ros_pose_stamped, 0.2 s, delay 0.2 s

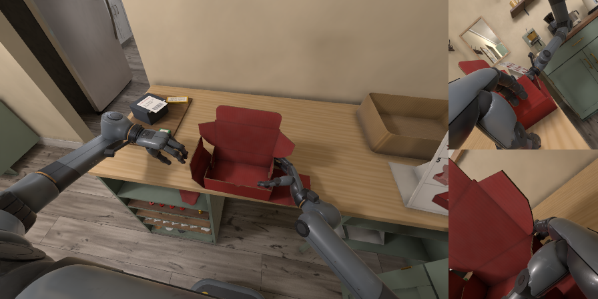R 519 -49 859, 20 96 -17, 98 -20 2, 96, tips 25 -20 118, 30 114 119, 6 114 121, -18 109 120. L 473 261 888, -2 -55 -83, 3 83 -55, 59, tips 17 -9 123, 27 -85 125, 6 -84 125, -13 -40 67. Base. Head 12 50. Camera 124 16 1409, 63 13 -77, 21 -98 0
right_pose: {position: {x: 0.5190, y: -0.0492, z: 0.8587}, orientation: {x: -0.590, y: -0.487, z: -0.504, w: 0.401}}
right_gripper: {position: 0.0960}
right_thumb: {thumb_x: 0.0255, thumb_y: -0.0199, thumb_z: 0.1182}
right_index: {index_x: 0.0300, index_y: 0.1144, index_z: 0.1185}
right_middle: {middle_x: 0.0056, middle_y: 0.1144, middle_z: 0.1207}
right_ring: {ring_x: -0.0182, ring_y: 0.1091, ring_z: 0.1196}
left_pose: {position: {x: 0.4726, y: 0.2611, z: 0.8877}, orientation: {x: -0.017, y: -0.957, z: 0.289, w: 0.004}}
left_gripper: {position: 0.0588}
left_thumb: {thumb_x: 0.0167, thumb_y: -0.0091, thumb_z: 0.1235}
left_index: {index_x: 0.0270, index_y: -0.0845, index_z: 0.1246}
left_middle: {middle_x: 0.0056, middle_y: -0.0843, middle_z: 0.1246}
left_ring: {ring_x: -0.0131, ring_y: -0.0404, ring_z: 0.0670}
base: {forward: 0.0000, left: 0.0000, turn_left: 0.000}
head: {pan: 0.207, tilt: 0.873}

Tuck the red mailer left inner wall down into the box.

right_pose: {position: {x: 0.5172, y: -0.0486, z: 0.8508}, orientation: {x: -0.585, y: -0.489, z: -0.511, w: 0.398}}
right_thumb: {thumb_x: 0.0166, thumb_y: -0.0206, thumb_z: 0.1173}
right_index: {index_x: 0.0300, index_y: 0.1130, index_z: 0.1193}
right_middle: {middle_x: 0.0056, middle_y: 0.1144, middle_z: 0.1202}
right_ring: {ring_x: -0.0185, ring_y: 0.1087, ring_z: 0.1194}
left_pose: {position: {x: 0.4773, y: 0.2520, z: 0.8858}, orientation: {x: -0.013, y: -0.956, z: 0.293, w: 0.002}}
left_gripper: {position: 0.0584}
left_thumb: {thumb_x: 0.0168, thumb_y: -0.0092, thumb_z: 0.1235}
left_index: {index_x: 0.0275, index_y: -0.0851, index_z: 0.1249}
left_ring: {ring_x: -0.0132, ring_y: -0.0404, ring_z: 0.0671}
